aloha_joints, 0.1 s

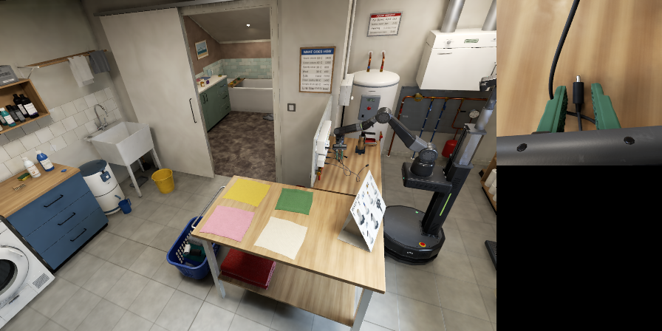R joints 4 60 52 32 80 -116, 679 19 33, -12 54 -84, 98 21 0, 27. Torso joints 456. Base. Camera 601 1948 1252, 37 -74 -56, -92 -39 -9
[0.070, 1.043, 0.913, 0.564, 1.395, -2.018, 0.24, 0.456, 0.000, 0.000, 0.000]

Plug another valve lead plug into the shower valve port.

[0.072, 1.038, 0.960, 0.575, 1.327, -1.988, 0.24, 0.456, 0.000, 0.000, 0.000]
